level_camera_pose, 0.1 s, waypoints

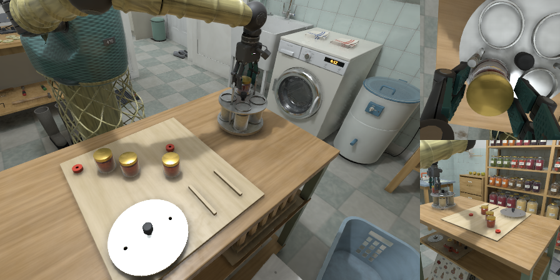R 150 401 831, 0 100 0, -84 0 -54, 63. Base. Camera 565, 2 65 76, 100 -3 0
R537600458500600500416500446063 B500500500

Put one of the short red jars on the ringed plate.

R537600458501600500416500446062 B500500501
